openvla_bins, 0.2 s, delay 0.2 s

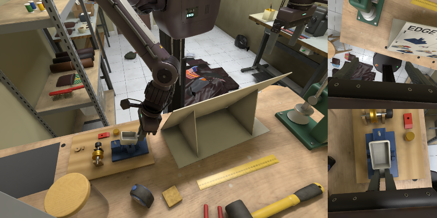R -87 102 626, -33 73 60, -24 -68 69, 11. L 412 -222 586, 6 70 71, -89 35 -28, 110. Base. Camera 1466, -6 -70 -71

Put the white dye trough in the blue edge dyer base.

128 131 132 128 128 128 0 128 128 128 128 128 128 255 128 128 128
